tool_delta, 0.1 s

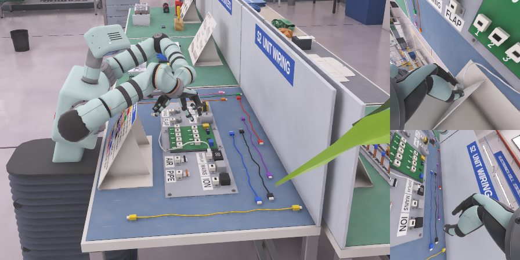R -8 587 1395, 33 94 -10, 62 -13 78, 17, tips 13 19 104, 12 60 105, 6 36 62. L -176 740 1775, -46 59 -67, 56 -39 -73, 2, tips 13 -29 104, 13 -49 105, 6 -38 53. Base. Camera 1660, -1 42 91, 100 2 0

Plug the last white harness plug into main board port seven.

R500500500500500500499t500500500i500500500m499500500 L512446495534503513498t501490497i501509497m500500500 B500500500
